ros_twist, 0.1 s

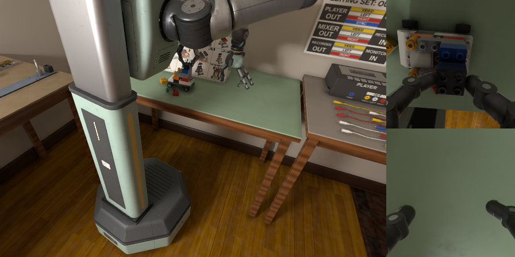R 460 -243 817, 1 0 -100, -1 -100 0, 76, tips 0 -48 145, 23 103 129, 0 46 146, -23 97 134. L 382 -25 884, 0 2 -100, 19 -98 -2, 28, tips 0 24 145, 23 -103 129, 0 -22 147, -23 -100 132. Base. Camera -510 -574 1299, 68 37 -63, 52 -85 7

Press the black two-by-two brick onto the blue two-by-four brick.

right_twist: {linear: {x: 0.000, y: 0.000, z: 0.000}, angular: {x: 0.00, y: 0.00, z: 0.00}}
right_gripper: {position: 0.076}
right_thumb: {thumb_x: 0.000, thumb_y: 0.000, thumb_z: 0.000}
right_index: {index_x: 0.000, index_y: 0.000, index_z: 0.000}
right_middle: {middle_x: 0.000, middle_y: 0.000, middle_z: 0.000}
right_ring: {ring_x: 0.000, ring_y: 0.000, ring_z: 0.000}
left_twist: {linear: {x: 0.000, y: 0.000, z: 0.000}, angular: {x: 0.00, y: 0.00, z: 0.00}}
left_gripper: {position: 0.013}
left_thumb: {thumb_x: 0.000, thumb_y: -0.035, thumb_z: -0.013}
left_index: {index_x: 0.000, index_y: 0.012, index_z: 0.017}
left_middle: {middle_x: 0.000, middle_y: 0.068, middle_z: -0.027}
left_ring: {ring_x: 0.000, ring_y: 0.010, ring_z: 0.009}
cmd_vel: {linear: {x: 0.000, y: 0.000}, angular: {z: 0.00}}
